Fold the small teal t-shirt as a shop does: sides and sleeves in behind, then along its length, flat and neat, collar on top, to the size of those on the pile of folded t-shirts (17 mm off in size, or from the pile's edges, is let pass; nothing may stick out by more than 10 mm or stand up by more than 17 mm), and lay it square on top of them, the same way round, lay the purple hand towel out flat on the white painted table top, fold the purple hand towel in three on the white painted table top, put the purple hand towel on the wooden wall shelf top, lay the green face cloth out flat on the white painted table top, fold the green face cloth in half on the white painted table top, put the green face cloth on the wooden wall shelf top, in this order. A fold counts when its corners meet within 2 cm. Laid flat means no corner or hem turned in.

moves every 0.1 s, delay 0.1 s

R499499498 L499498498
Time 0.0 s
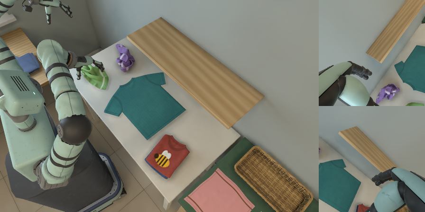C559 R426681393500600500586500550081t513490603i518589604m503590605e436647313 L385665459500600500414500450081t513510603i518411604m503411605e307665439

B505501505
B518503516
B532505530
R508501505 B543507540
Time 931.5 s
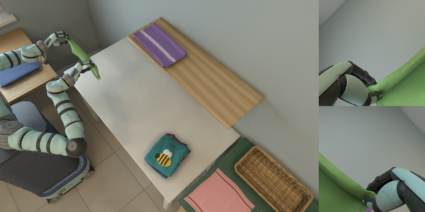C559 R414711428563550560539413532004t514532603i519548605m504548604e408726329 L375711475571550549461586468005t514469604i517452605m503451604e298754493

hold
R498498500
R498494500e500509504 L498494499e503507491
R497487499e498516507 L498487499e506513480
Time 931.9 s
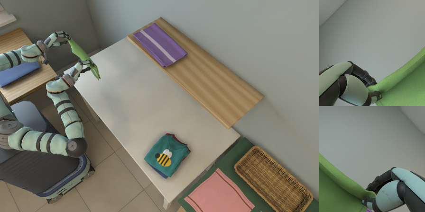C559 R414710429563550560539413532004t514532603i519548605m504548604e408727329 L375710475571550549461586468005t514469604i517452605m503451604e299755491

R497481498e495514509 L498481498501500499500e505508474
R497476498501500499500e493510510 L497476498e504502473
R497472499e492508513 L497472499e506496472
R499475500e492503511 L498475500e503492477
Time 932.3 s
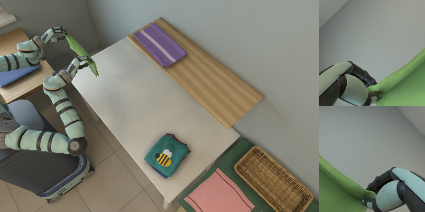C559 R413700428563549560538413531004t514532603i519548605m504548604e406732334 L374700475571550550461587469005t514469604i517452605m503451604e302756479

R500479501e492499508 L499480500e499489482
R499480501e491497507 L499481500e498488485
R498480500e491496507 L499480500e498487485
R498480500e491495506 L499480500e499487485
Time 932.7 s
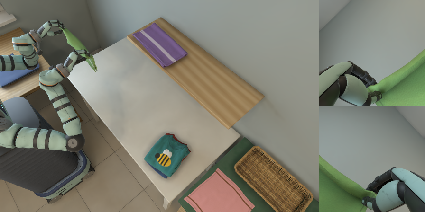C559 R413691428563549560538413531004t514532603i519548605m504548604e402730337 L375691475571550549461587469005t514469604i517452605m503451604e302751471

R499481500e491495507 L498480500e499487485
R499480500e491495508 L498480500e500487484
R499480500e490496509 L499481500e500487483
R499481500e489497510 L500482501e500487482
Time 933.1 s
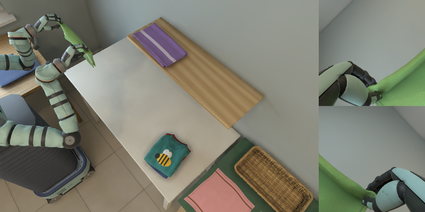C559 R413682428563549560538413531004t514532603i519548605m504548604e398728341 L375683475571549550461587469005t514469604i517452605m503451604e302745464

R499482501e487499512 L499482501e501487479
R499485501e485501512 L498485500499499500500e499489478
R499491500500500500500e485507512 L499491500e499494478
Re489510511 L499497501500500500500e501500483
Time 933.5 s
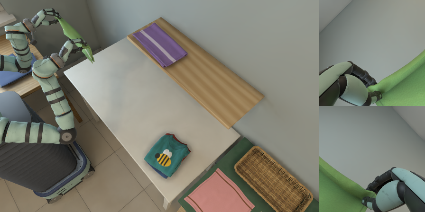C559 R414677428563550560538413532004t514532603i519548605m504548604e392729345 L375677475571550550462586468005t514469604i517452605m503451604e302741454

hold
hold
hold
hold
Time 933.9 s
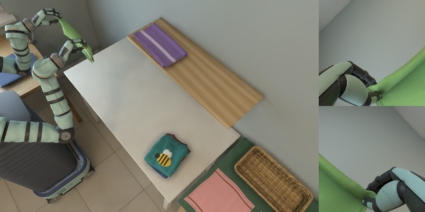C559 R414677429563550560539413532004t514532603i519548605m504548604e391730347 L375677475571550549461586468005t514469604i517452605m503451604e303741453

hold
R497498499500500500500
R498498500 L498498499
hold
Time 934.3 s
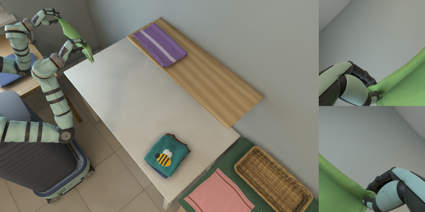C559 R414677428563550560539413532004t514532603i519548605m504548604e391730347 L375677475571550550461586468005t514469604i517452605m503451604e303741452

hold
hold
hold
hold
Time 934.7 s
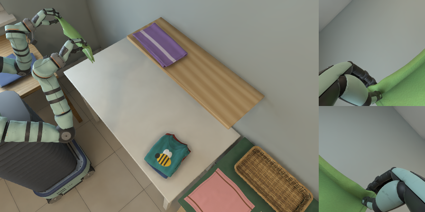C559 R414677429563550560539413532004t514532603i519548605m504548604e391730347 L375677475571550549461586468005t514469604i517452605m503451604e303741452

hold
hold
hold
B501498500
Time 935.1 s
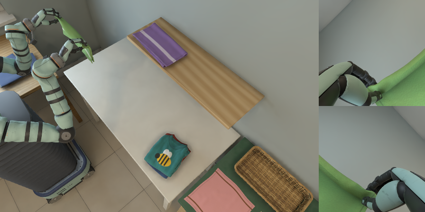C559 R414677428563550560539413532004t514532603i519548605m504548604e391730347 L375677475571550549461586468005t514469604i517452605m503451604e303741452

B503493500
B506486500
B509479500
B512473500
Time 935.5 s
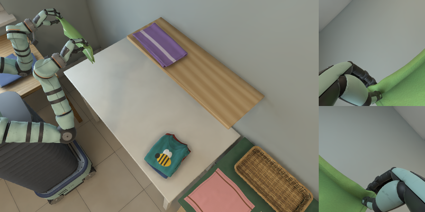C559 R418677427563550560538413532004t514532603i519548605m504548604e396730344 L379677473571550549462587468005t514469604i517452605m503451604e308741450

B514467500
B516461500
B519456500
B521451500
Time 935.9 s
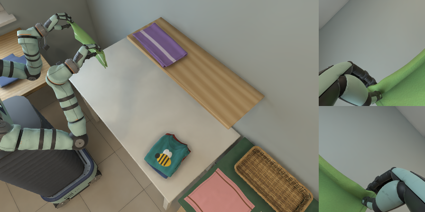C559 R435677418563550560539413532004t514532603i519548605m504548604e412730336 L396677464571550549461586468005t514469604i517452605m503451604e325741441

B523447500
B525444500
B526441500
B527438501
